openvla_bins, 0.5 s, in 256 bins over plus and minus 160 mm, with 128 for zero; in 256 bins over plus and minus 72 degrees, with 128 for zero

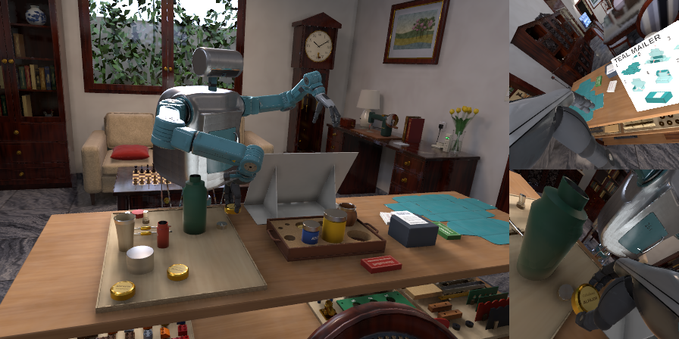R -75 126 1251, -6 96 28, -41 -28 87, 52, tips 16 12 124, 24 79 125, 6 79 125. L 334 -223 1700, -6 96 28, -73 -23 64, 96, tips 15 12 123, 23 -106 124, 6 -106 125. Base. Camera 1391, 6 -96 -28

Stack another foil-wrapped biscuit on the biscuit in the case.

207 128 98 124 189 145 98 128 128 128 128 128 128 128 128 128 128 128 128 128 128 128 255 128 128 128 128 128 128 128 128 128 128 128 128
